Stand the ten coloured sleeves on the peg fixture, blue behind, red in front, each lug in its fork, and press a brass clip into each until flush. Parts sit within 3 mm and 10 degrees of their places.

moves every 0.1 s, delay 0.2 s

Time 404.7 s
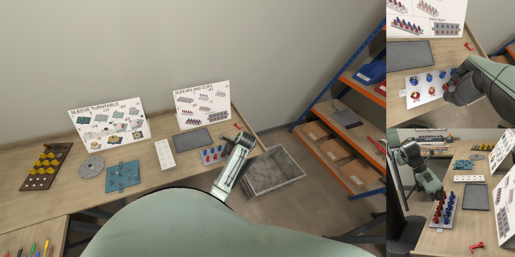C551 R548696359469594484540528588009t519536649i521576651m508552590r487548580e513660271 E483552

R500504500
R500503500500498500500
R502501501500490500500
R503500502500480499500
R503500502500476500500
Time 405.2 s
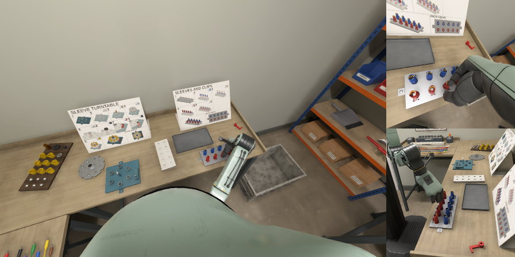C551 R549699359469594484538528588009t519536649i521576651m508552590r487548580e513660270 E483552

R503500502500476500500
R503499503500476500500
R502499503500475500500
R502499503500475500500
R502500503500477500500
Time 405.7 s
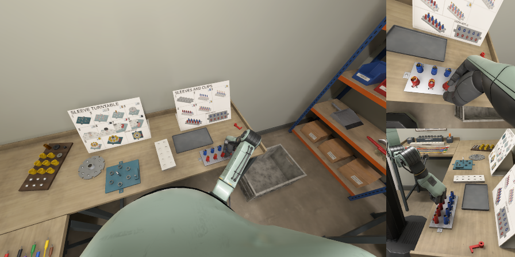C551 R550699360479594473499528596009t519536649i521576651m508552590r487548580e519656277 E483552

R501500502500487500500
R500500500500496501500
hold
R500500498
R501500498
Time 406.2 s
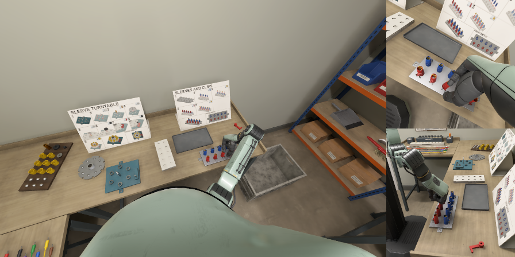C551 R552699361489594468468527591009t519536649i521576650m508552590r487548580e524653284 E483552

R501500498
R500498499
R500497500
hold
hold
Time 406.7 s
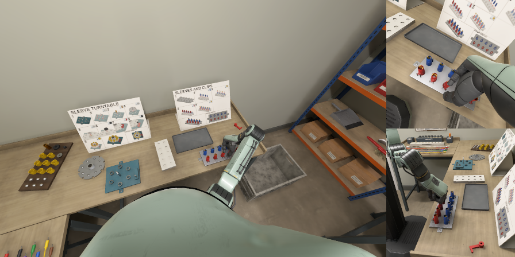C551 R552699360488594468468527591009t519536649i521576651m508552590r487548580e524653283 E483552

hold
R501491502501499499500t500498500i500502500
R503482507503497499500t500497500i500503500
R509480522508493497500
R516482537513489495500
